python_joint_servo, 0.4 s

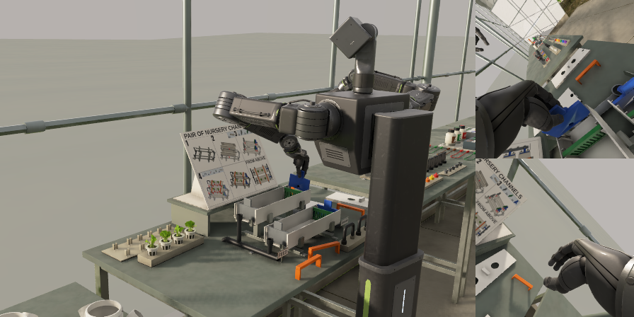R joints 113 82 -99 104 95 -57 2, 523 -380 1222, 13 5 -99, 93 34 14, 20, tips 12 23 105, 20 56 105, 5 56 105, -8 34 55, -18 33 49. L joints 95 18 -117 115 50 -29 39, 388 -95 1013, 10 -7 -99, -16 98 -9, 1, tips 12 -31 104, 20 -45 106, 4 -45 106, -9 -36 47, -18 -35 43. Torso joints 837. Base. Camera -933 1296 1545, 75 -61 -24, -62 -78 2
right.servo_j([1.971, 1.436, -1.733, 1.809, 1.655, -0.998, 0.036])
right.gripper.move(0.020)
right.move_thumb(0.012, 0.023, 0.105)
right.move_index(0.020, 0.056, 0.105)
right.move_middle(0.005, 0.056, 0.105)
right.move_ring(-0.008, 0.034, 0.055)
right.move_little(-0.018, 0.033, 0.049)
left.servo_j([1.651, 0.313, -2.042, 2.007, 0.873, -0.506, 0.689])
left.gripper.move(0.001)
left.move_thumb(0.012, -0.031, 0.104)
left.move_index(0.020, -0.045, 0.106)
left.move_middle(0.004, -0.045, 0.106)
left.move_ring(-0.009, -0.036, 0.047)
left.move_little(-0.018, -0.035, 0.043)
torso.move(0.837)
base.move(0.000, 0.000, 0.000)

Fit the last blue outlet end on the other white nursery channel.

right.gripper.move(0.019)
right.move_thumb(0.012, 0.024, 0.105)
right.move_middle(0.006, 0.056, 0.105)
right.move_ring(-0.009, 0.034, 0.055)
right.move_little(-0.018, 0.033, 0.050)
left.servo_j([1.659, 0.308, -2.057, 1.987, 0.916, -0.472, 0.669])
left.gripper.move(0.000)
left.move_thumb(0.013, -0.045, 0.099)
left.move_index(0.018, -0.036, 0.102)
left.move_middle(0.005, -0.037, 0.101)
left.move_ring(-0.009, -0.037, 0.047)
